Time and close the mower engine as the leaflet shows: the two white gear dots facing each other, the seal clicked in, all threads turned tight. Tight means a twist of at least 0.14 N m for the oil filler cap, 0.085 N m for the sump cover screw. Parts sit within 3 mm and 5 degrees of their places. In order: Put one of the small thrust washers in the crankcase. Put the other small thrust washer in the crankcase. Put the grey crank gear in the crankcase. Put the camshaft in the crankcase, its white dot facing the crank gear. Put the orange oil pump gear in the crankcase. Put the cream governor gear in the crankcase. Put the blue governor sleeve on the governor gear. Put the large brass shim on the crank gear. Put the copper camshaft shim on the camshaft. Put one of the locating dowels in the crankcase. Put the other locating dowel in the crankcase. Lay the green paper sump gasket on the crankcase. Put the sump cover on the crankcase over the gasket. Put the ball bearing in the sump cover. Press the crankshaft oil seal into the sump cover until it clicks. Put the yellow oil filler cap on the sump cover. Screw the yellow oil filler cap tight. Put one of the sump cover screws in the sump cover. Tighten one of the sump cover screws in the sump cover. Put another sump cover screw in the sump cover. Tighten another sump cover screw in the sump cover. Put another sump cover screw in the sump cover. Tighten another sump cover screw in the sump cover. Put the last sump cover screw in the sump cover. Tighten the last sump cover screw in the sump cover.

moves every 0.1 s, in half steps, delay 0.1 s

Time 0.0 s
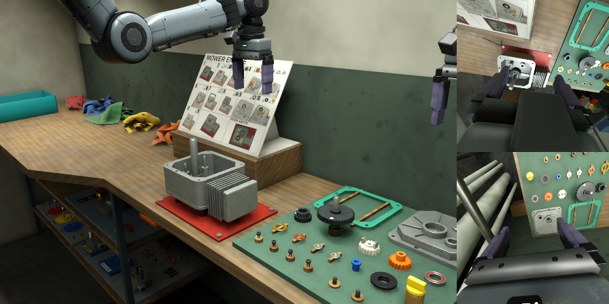C520 R599550402500600500434500575094e574452339 L516552507500600500566500424094e449512450

hold
R500500500500498500500
R496498498500492500500
R490496497500484500500
R485496494498472499500
R478494491498460499500
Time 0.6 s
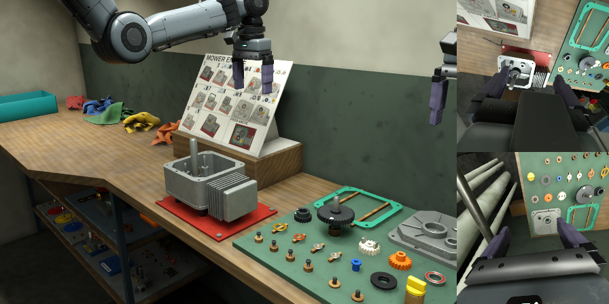C520 R597549401500600500428500569094e574451338 L516552507500600500566500424094e449512450

R471494487498450499500
R464492483498440499500
R457490482497432501500
R453488478497424501500
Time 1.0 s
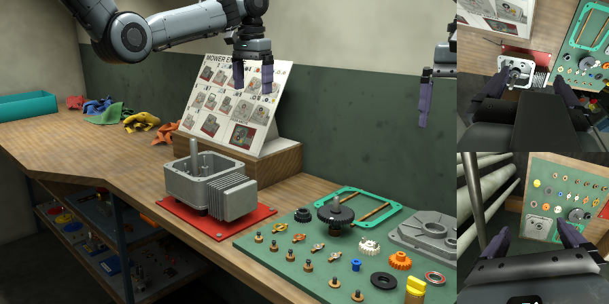C520 R590548398501600499406502534094e575448333 L516552507500600500566500424094e449512450

R446490474497418501500
R441488470497414501500
R439486466497410501500
R434486461497408501500
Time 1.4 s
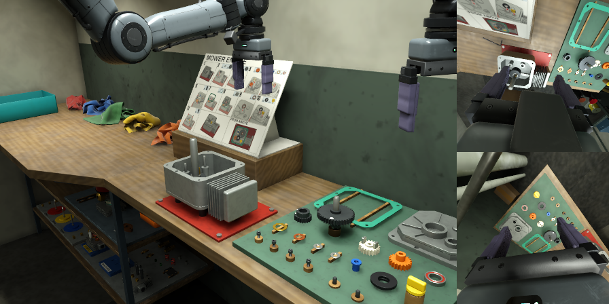C520 R578545392502600498404502471094e575445326 L516552507500600500566500424094e449512449

R433488461498410504500
R432486462498412504500
R434484461498414504500
R437486461498420504500e497484476
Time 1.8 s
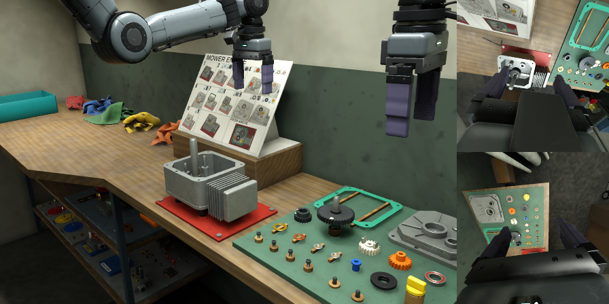C520 R563542384502600498444500417094e575443319 L516552507500600500566500424094e449512449

R441486462501426503500e497484471
R445486467501434503500e497492476
R452488471501442503500e497492480
R461490475501452503500
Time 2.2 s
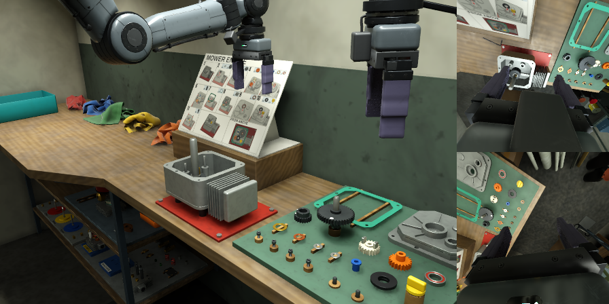C520 R551539376501600499495499400094e574440314 L516552507500600500566500424094e449512449

R468492479501464503500
R476496485499474502500
R488498494500486500500
R496498498
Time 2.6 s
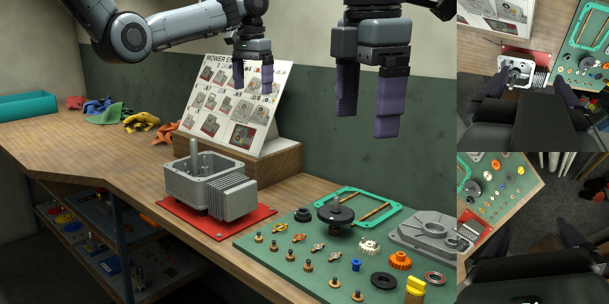C520 R544537372500600500521500402094e574440312 L516552507500600500566500424094e449512449

hold
hold
hold
B501502503
B505507514
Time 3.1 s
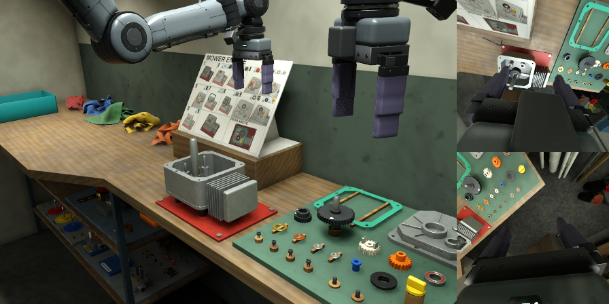C520 R544537372500600500521500402094e574440312 L516552507500600500566500425094e448512450

B511514528
B516522542
B520528554
B522533563
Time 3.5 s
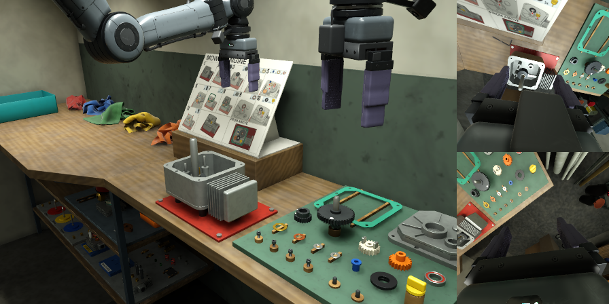C520 R542537390500600500531500405094e578440339 L501552522500600500573500431094e437512461

B524536569
B525537571
B525536570
B523534566
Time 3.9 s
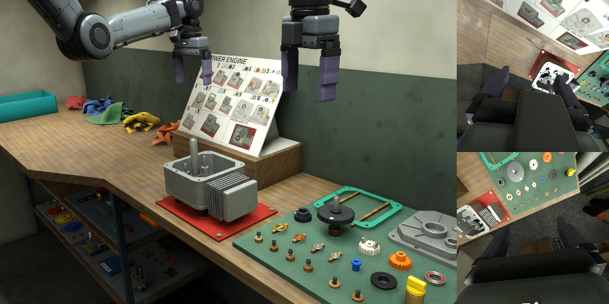C520 R532537430500600500550500413094e578440388 L464552550500600500586500448094e414512477

B521530558
B517524548
B513518535
B507510521
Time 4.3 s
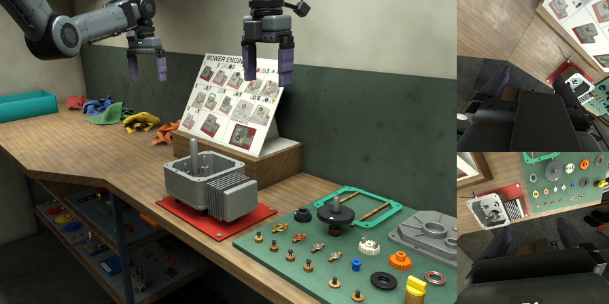C520 R518537459500600500564500423094e571440422 L430551567500600500593500463094e396512485

B502503507
hold
hold
hold
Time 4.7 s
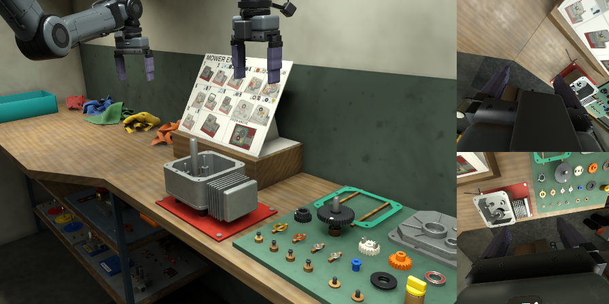C520 R516537462500600500566500424094e571440424 L426552568500600500594500465094e395512485

hold
hold
R500502500 L500502500
R500510500e500510500 L500510500e500510500
R500522500e500524500 L500522500e500524500
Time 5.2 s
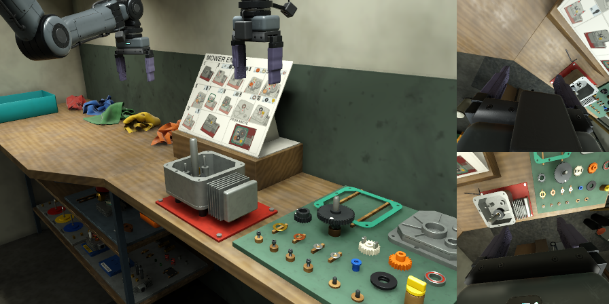C520 R516538463500600500565500424094e571440424 L426553568500600500594500465094e395512485

R499536498e500536500 L499536498e500536500
R500546500e500542500 L500546500e499540498
R500550500e499546503 L500550500e497542499
R500546500e498544501 L500546500e498542501
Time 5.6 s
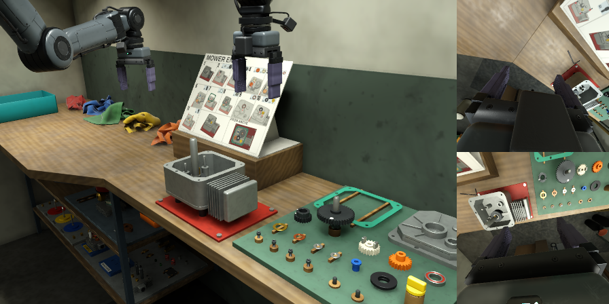C520 R516548463500600500565500424094e571449424 L426562568500600500594500465094e394521485

R500542500e500542500 L500542500e500542500
R500540500e500540500 L500540500e500540500
R500538500e500540500 L500538500e500540500
R500540500e500540500 L500540500e500540500
